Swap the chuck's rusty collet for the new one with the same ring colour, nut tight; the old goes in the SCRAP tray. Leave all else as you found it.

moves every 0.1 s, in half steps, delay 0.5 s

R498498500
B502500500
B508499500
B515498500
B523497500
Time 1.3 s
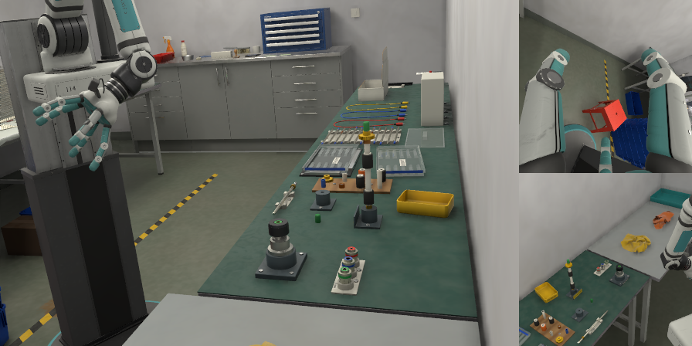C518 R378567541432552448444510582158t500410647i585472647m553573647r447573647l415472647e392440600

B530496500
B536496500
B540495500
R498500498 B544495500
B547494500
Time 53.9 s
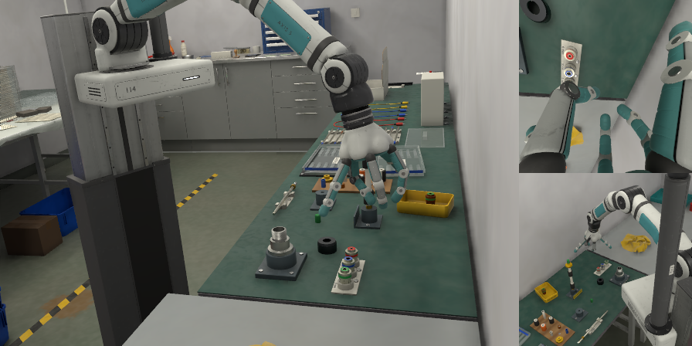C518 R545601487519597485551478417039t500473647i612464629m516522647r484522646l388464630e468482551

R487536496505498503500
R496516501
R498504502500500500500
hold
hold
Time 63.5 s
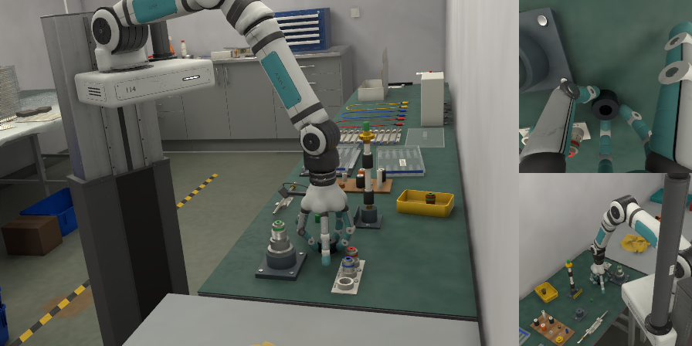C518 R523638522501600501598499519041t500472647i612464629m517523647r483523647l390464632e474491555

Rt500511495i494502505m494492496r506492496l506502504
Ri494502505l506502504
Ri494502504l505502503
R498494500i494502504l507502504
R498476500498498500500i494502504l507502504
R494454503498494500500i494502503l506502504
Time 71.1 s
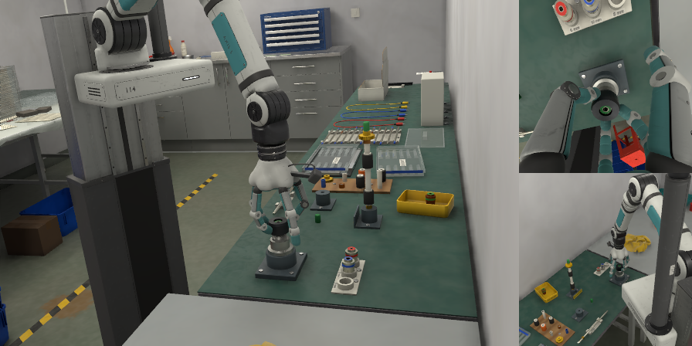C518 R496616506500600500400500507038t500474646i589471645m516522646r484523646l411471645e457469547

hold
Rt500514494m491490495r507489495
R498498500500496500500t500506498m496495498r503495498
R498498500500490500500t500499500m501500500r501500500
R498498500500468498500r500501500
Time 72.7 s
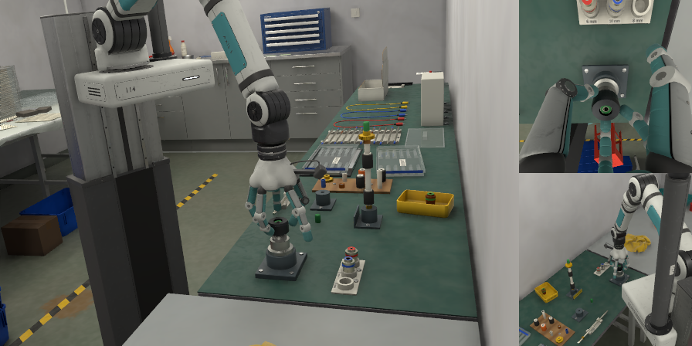C518 R496616506500600500408500461049t500468646i591470644m519526646r481527646l408470644e457469547

R498498500500396500500i503499498
R498498500502396500500i504499496l496499497
R498498498502396500500i502499498l495498496
R498498498500396500500i503499497
R496498501500394500500
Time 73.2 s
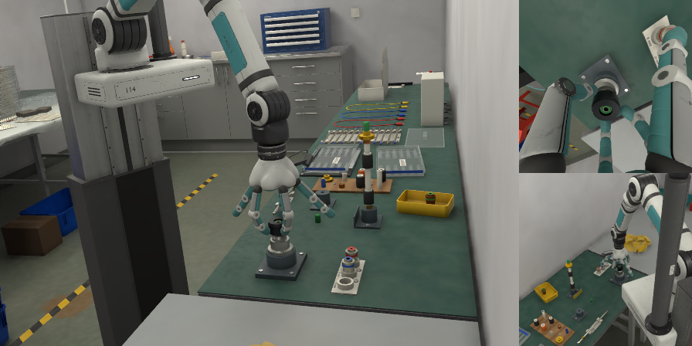C518 R496616506500600500482500402051t500467646i608465633m520527646r481527647l394466636e457469547

R496498503500394500500i502499498
R498498500500396500500
R498498500500396500500
R498498500500396500500
R498498500500396498500
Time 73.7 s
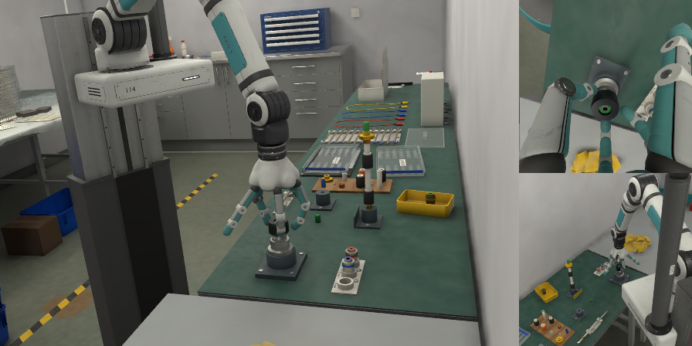C518 R496616506500600500573500431051t500466646i611464631m520527646r481527647l389464631e457469547

R498498500500396498500
R496498501500396500500
R496498501500396500500
R498498500500396500500
R498498500500396500500
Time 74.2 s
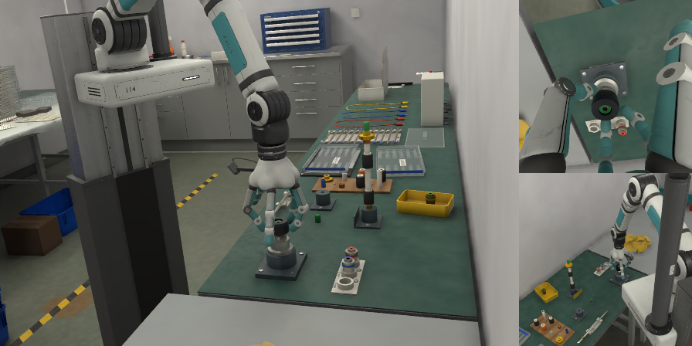C518 R496616506499600500597500524051t500466646i613463629m520527646r481527647l388463629e457469547

R498498500500396500500t500502501m498498501r502497500
R496498501500396500500t500506501m496495501r504494500
R496498501500418498500t500509500m494493500r503496500
R498498500500464498500t500506500m496495500r503495500
R498498500500512500500t500502499m499499499
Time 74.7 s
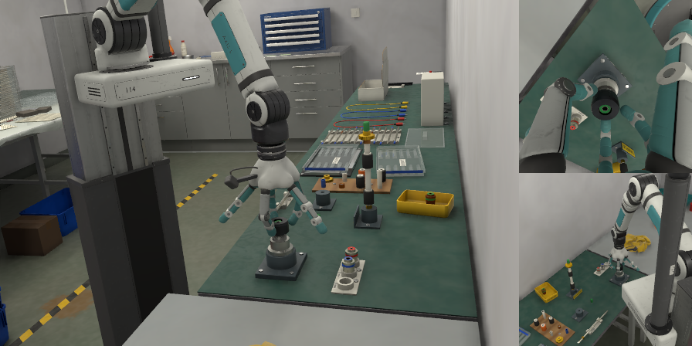C518 R496616506500600500534500594051t500466646i613463629m520527646r481527647l388463629e457469547

R498498500500548500500t500507497i499501501m497494497r504495498l501500501
R498500500500574500500t500513493i496502504m493490494r506491494l505502505
R496500501500592500500t500518491i493502506m490487492r508487492l506502505
R496498501500602500500i494502505r507488493l506502505
R498496500500604500500i494502505m491488494l506502505
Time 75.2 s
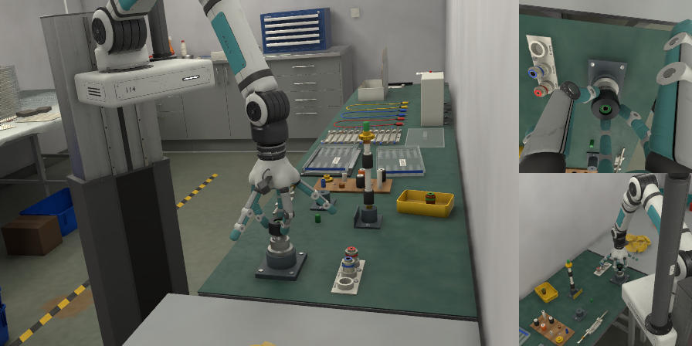C518 R496616506500600500460500592041t500472648i613463629m516523648r483523647l388463629e457469547

R498498500500604500500i494502505l506502505
R498498500500604500500i494502505l506502504
R498496500500604500500i494502504l506502504
R498496500500606500500i497501502l505502503
R498498502500606500500l506502504
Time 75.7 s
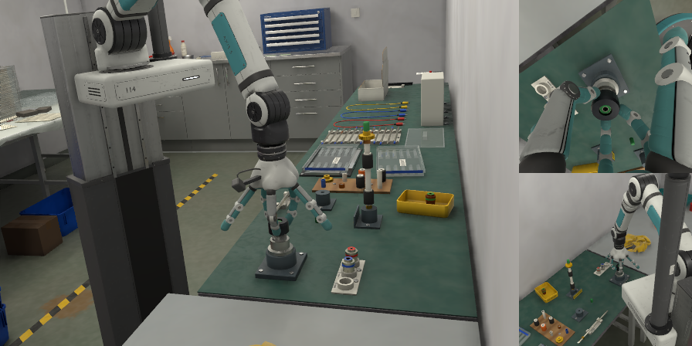C518 R496616506500600500529500596038t500473646i607465634m516522646r485522646l393465634e457469547

R496498503500604500500i497501502
R496496501500604498500
R498498500500604498500
R498498500500604500500
R498496500500604500500
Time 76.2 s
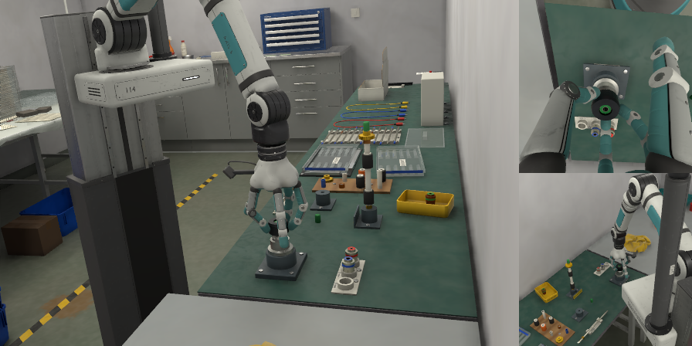C518 R496616506500600500596500528038t500473646i599468640m516522647r485522646l402468640e457469547

R498498500500606500500
R498498500500606500500
R498496502500604500500
R498498502500604500500
R498498500500604498500
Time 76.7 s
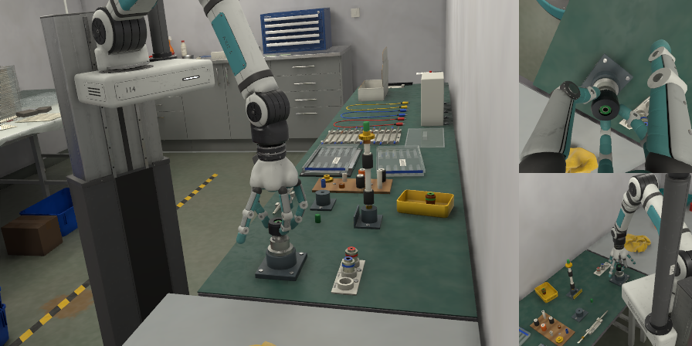C518 R496616506500600500577500436038t500473646i597469642m516522647r484522646l406470644e457469547

R498496500500604498500
R498496500500606500500
R498498500500606500500
R498498500500604500500
R498496500500604500500
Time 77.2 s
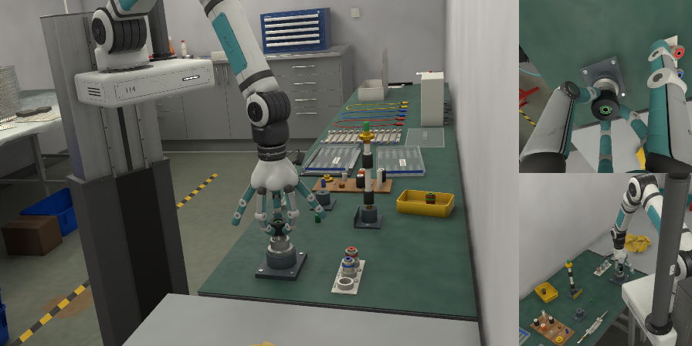C518 R496617506499600500488500401038t500473646i596469642m516522647r484522646l406470644e457469547

R498498500500604500500
R498498500500604498500
R498496500500606498500
R498498500500596500500
R498498500500556500500
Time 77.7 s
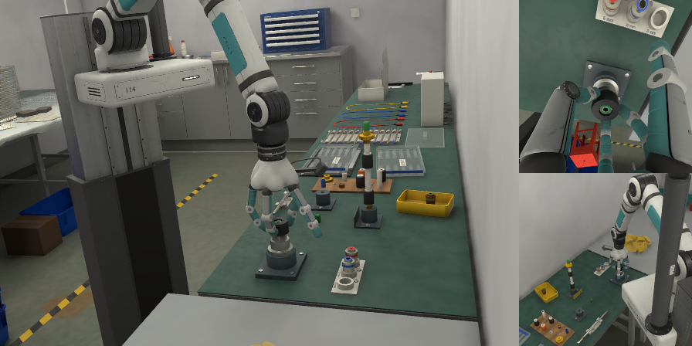C518 R496617506500600500410500456038t500473646i596469642m516522647r484522646l406470644e457469547

R498496500500518500500
hold
hold
R498496500500494500500t500511495m494491495r505491496
R498498500500484500500t500503499m498497499r502497499
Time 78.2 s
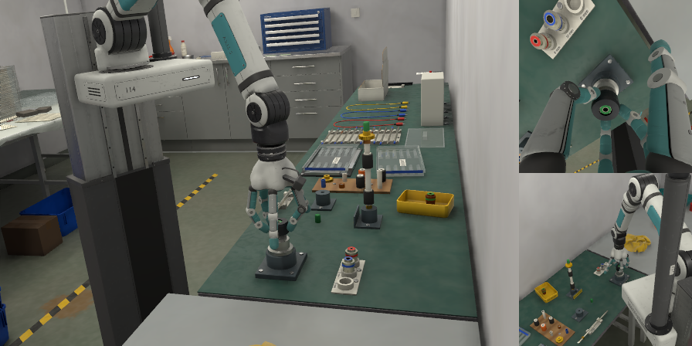C518 R496617506500600500413500549038t500473646i596469642m516522647r485522646l406470644e457469547

R498498500500460498500t500499500m501500500r500501500
R498496500500436498500m501500500r500501500
R498498500500416500500t500499500
R498498500500402500500m501500500r500501500
R496498501500396500500t500497499m502502499r499503499
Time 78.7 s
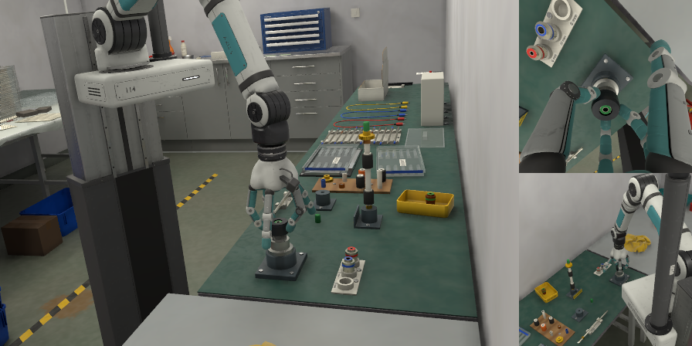C518 R496617506500600500416500554038t500473646i596469642m516522647r484522646l406470644e457469547

R496498501500396500500t500496500i506498496m503504499r497504499l493498495
R498500500500396500500i509497494m503503500l487496491
R498500500500396500500i512496491m501502500r498501500l486495490
R496498501500396500500t500499500i509497492l489496491
R496498501500396500500i507498494r500500501l493498494
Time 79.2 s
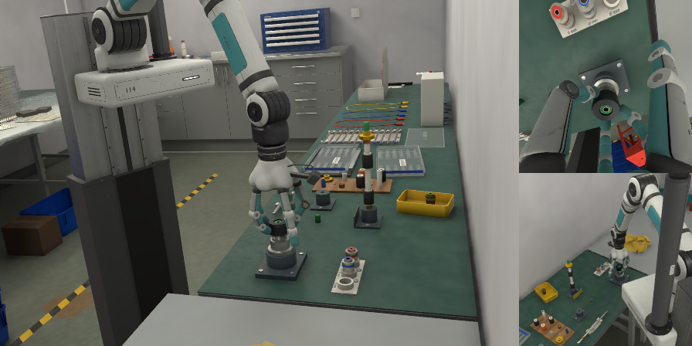C518 R496616506500600500400500493043t500471647i596469642m517524647r483524647l406470644e457469547

R498498500500396500500i504499497
R498498500500396500500i504499497
R498498500500396500500i503499497l496499496
R498498500500396500500
R498498500500396500500i503499497l496498496
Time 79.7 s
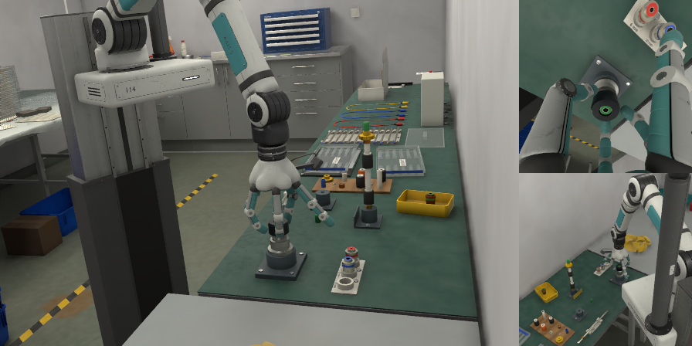C518 R496617506500600500451500413051t500467647i607465635m520527647r480527646l391465633e457469547

R496498501500396500500l498499498
R496498501500396500500l497499497
R498498500500396500500l497499497
R498498500500394500500
R498498500500394500500
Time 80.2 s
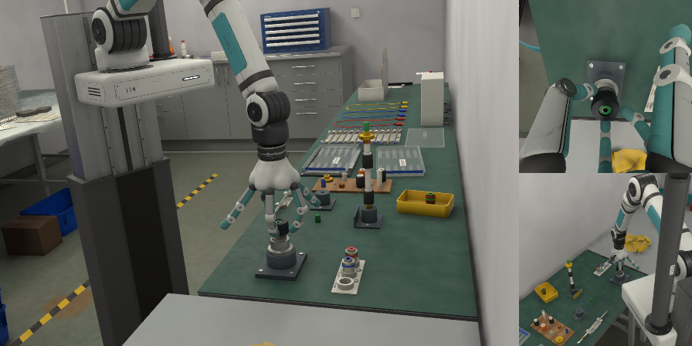C518 R496617506500600500546500411051t500467646i610464632m519528647r480527647l391465633e457469547

R498498500500396500500l497499497
R498498500500396500500
R496498501500396500500
R496498501500396500500
R498498500500396500500
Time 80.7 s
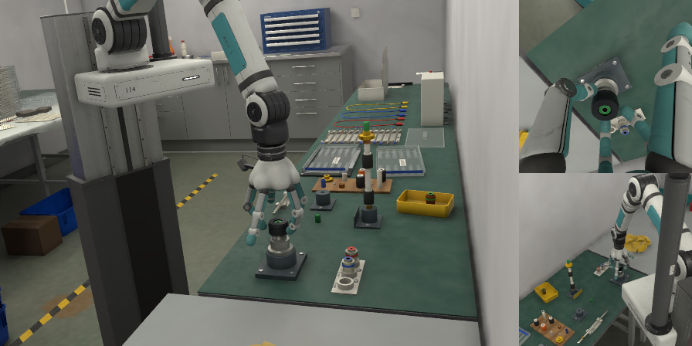C518 R496617506500600500600500490051t500467646i612464630m519528647r480527647l390464631e457469547

R498498500500396500500
R496498501500396500500t500501500i501499499m500499500r501499500l498499498
R496498501500396500500t500504500m498496500r503496500
R498498500500398498500t500508500m496493500r503495500
R498498500500432498500t500505500m497496500r503495500
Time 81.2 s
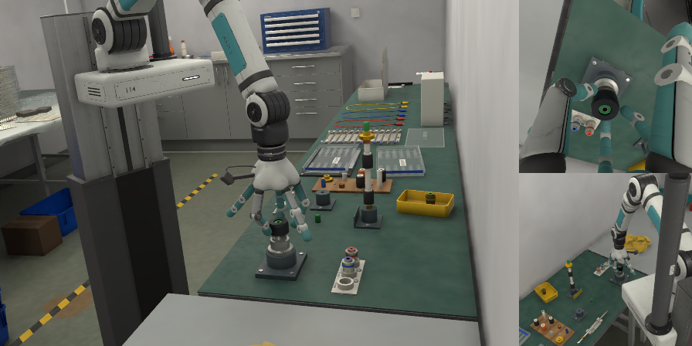C518 R496617506500600500563500578051t500467646i612464630m519528647r480527647l389464631e457469547

R496498501500480500500t500499500m497496500r503495500
R498498500500524500500t500502499m499499499r502497499
R498498500500556500500t500509496i499501501m497494497r504496497l501500501
R498498498500580500500t500515494i496502504m494491495r506492495l504501504
R498498500500596500500t500518492i493502506m491489494r507489494l507503506
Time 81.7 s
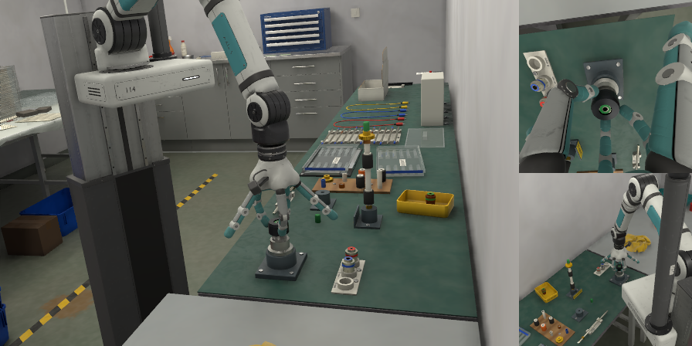C518 R496617506500600500470500595044t500471647i612463630m518524647r482524647l388463630e457469547

R496498501500602500500i494502505m491488494r507487494l507503506
R496498501500604500500i494502505l506502505
R498498500500604500500i494502505l506502505
R498498500500604500500i494502505r507487493l506502504
R498498500500606500500
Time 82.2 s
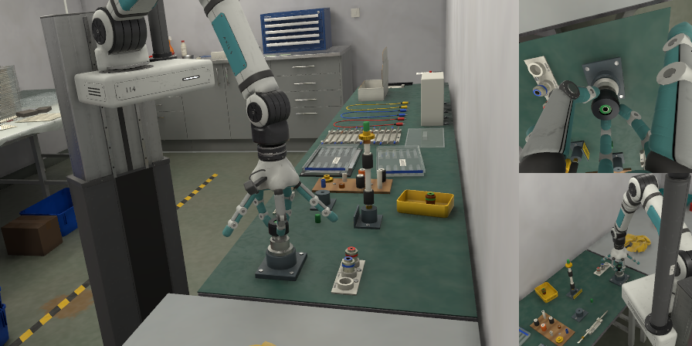C518 R496617506500600500496500600039t500472646i611464631m517522646r485522646l389464631e457469547

R498498500500606500500
R498496502500604500500l504501502
R498496502500604500500r506487494l505502503
R498498500500604500500l506502503
R496498501500604500500
